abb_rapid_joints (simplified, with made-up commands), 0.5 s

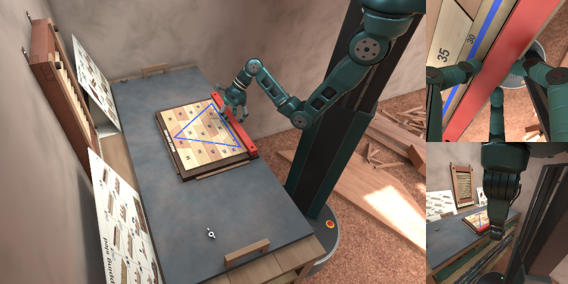R joints 95 13 113 33 -100 136, 105 -388 83, -1 0 -100, -80 61 0, 38, tips 0 -29 153, 23 13 152, -23 13 152. Torso joints 748. Base. Camera 937 -16 872, -60 -34 -72, -50 87 1
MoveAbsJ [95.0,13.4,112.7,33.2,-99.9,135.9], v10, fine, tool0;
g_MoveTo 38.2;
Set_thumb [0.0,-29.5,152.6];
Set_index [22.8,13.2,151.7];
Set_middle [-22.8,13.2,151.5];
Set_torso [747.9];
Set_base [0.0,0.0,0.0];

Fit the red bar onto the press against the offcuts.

MoveAbsJ [95.3,13.2,112.9,33.4,-100.0,135.6], v10, fine, tool0;
g_MoveTo 16.7;
Set_thumb [0.0,-11.5,145.5];
Set_index [4.7,2.6,143.2];
Set_middle [-4.3,2.7,142.5];
Set_base [0.1,0.0,0.0];
